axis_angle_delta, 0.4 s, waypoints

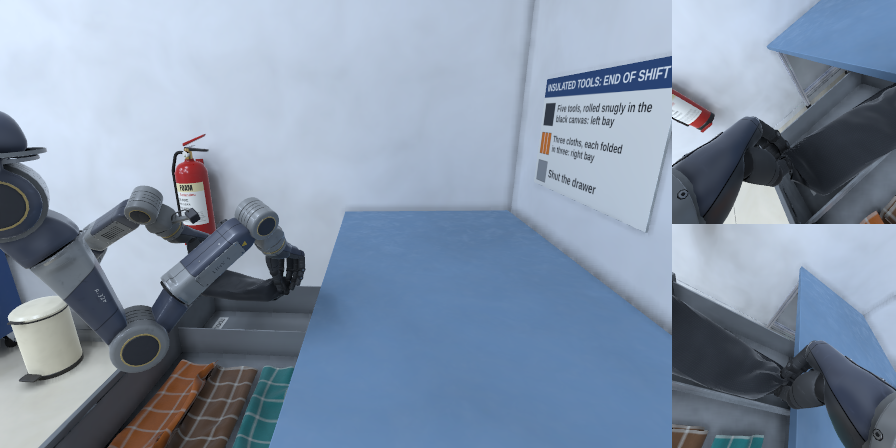R 528 -273 882, -1 4 -100, 95 30 0, 0, tips 14 39 125, 22 50 126, 5 49 125, -13 47 122, -28 49 110. L 459 -58 897, 4 -11 -99, -95 -31 0, 0, tips 19 -44 122, 22 -58 126, 5 -47 126, -12 -47 121, -27 -49 110. Base. Camera -21 -868 1282, 76 58 -30, 60 -80 -4

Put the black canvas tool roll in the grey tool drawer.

right position: 4.0 1.6 -9.7; rotation: -0.18 -0.06 0.98 13.2; gripper: 0.0; thumb: 0.5 3.4 -1.6; index: -0.4 -2.0 -0.9; middle: 0.0 -0.9 -0.5; ring: 0.0 0.0 0.0; little: 0.0 0.0 0.0
left position: 0.4 0.2 -9.7; rotation: 0.32 0.17 0.93 14.0; thumb: -0.1 -2.2 -1.1; index: -0.3 1.7 -0.7; middle: 0.0 0.9 -0.5; ring: 0.0 0.0 0.0; little: 0.0 0.0 0.0
base: 0.0 0.0 0.0
